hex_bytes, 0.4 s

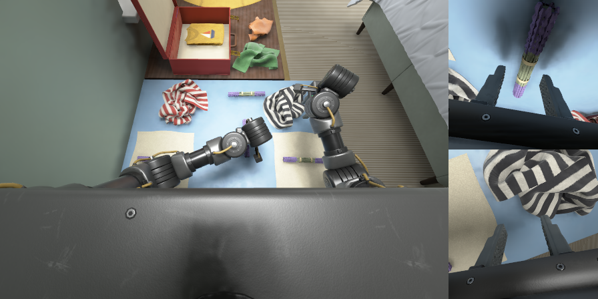R 321 597 438, 0 97 26, 0 -26 97, 50. L 96 668 357, 0 91 43, -100 0 0, 51. Base. Head 0 66. Camera 1508, 0 91 41, 100 0 0

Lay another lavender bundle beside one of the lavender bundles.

8008008008008008008C38337FC90B80080080089B800800800800800
